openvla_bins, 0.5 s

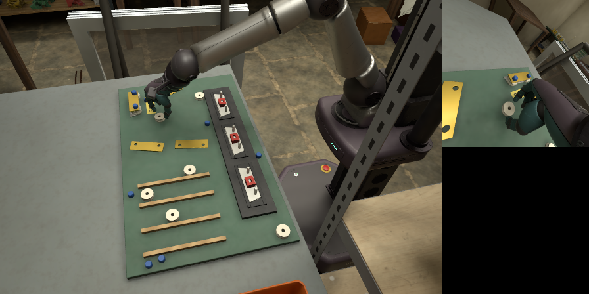R -187 -109 1022, 0 67 75, -80 -45 40, 22, tips 15 21 124, 15 72 125, 6 43 74, -10 40 65, -22 39 59. Base. Camera 737, 1 -66 -75

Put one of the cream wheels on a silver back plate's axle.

127 134 134 128 127 129 59 128 127 128 128 130 128 128 128 129 128 128 129 128 128 128 128 128 128
